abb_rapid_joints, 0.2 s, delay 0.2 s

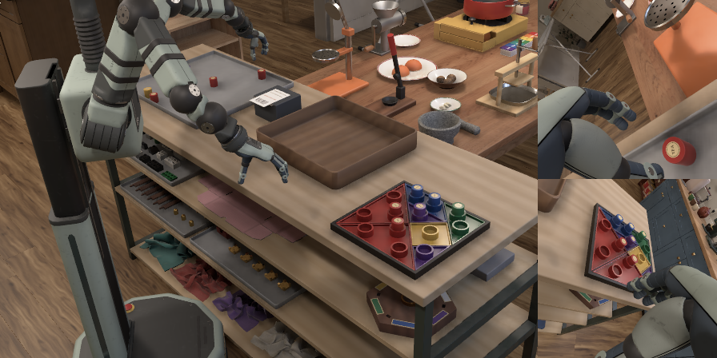R joints 157 -4 -48 126 -42 -5 -23, 433 -357 204, 0 0 -100, 100 0 0, 81, tips 13 -10 103, 18 89 104, 3 90 105, -11 90 102. L joints 128 53 3 57 28 -15 -26, 514 671 98, 1 -1 -100, -66 -75 0, 49, tips 13 -8 105, 20 -70 105, 5 -70 105, -8 -34 55. Torso joints 736. Base. Camera 375 -1698 1039, 5 85 -53, 99 -11 -9
T_ROB_R: MoveAbsJ [157.1,-3.7,-48.5,125.7,-42.2,-5.0,-22.5], vmax, fine, tool0;
T_ROB_R: g_MoveTo 80.6;
T_ROB_R: Set_thumb [12.6,-10.4,103.3];
T_ROB_R: Set_index [17.7,89.0,104.3];
T_ROB_R: Set_middle [3.3,89.6,105.3];
T_ROB_R: Set_ring [-10.5,89.9,102.2];
T_ROB_L: MoveAbsJ [128.5,53.4,3.1,56.9,28.2,-14.8,-26.0], vmax, fine, tool0;
T_ROB_L: g_MoveTo 49.2;
T_ROB_L: Set_thumb [12.9,-8.3,104.9];
T_ROB_L: Set_index [20.2,-69.8,105.2];
T_ROB_L: Set_middle [5.2,-70.3,105.1];
T_ROB_L: Set_ring [-8.2,-33.7,55.1];
Set_torso [736.4];
Set_base [0.0,0.0,0.0];

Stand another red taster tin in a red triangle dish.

T_ROB_R: Set_thumb [12.5,-10.3,103.3];
T_ROB_R: Set_ring [-10.6,89.9,102.2];
T_ROB_L: MoveAbsJ [124.6,53.8,4.6,57.3,26.1,-12.6,-24.4], vmax, fine, tool0;
T_ROB_L: g_MoveTo 49.7;
T_ROB_L: Set_thumb [12.5,-8.9,104.8];
T_ROB_L: Set_index [20.1,-69.5,105.1];
T_ROB_L: Set_middle [5.2,-70.0,105.1];
T_ROB_L: Set_ring [-8.2,-33.8,54.7];
Set_base [0.0,0.1,0.0];
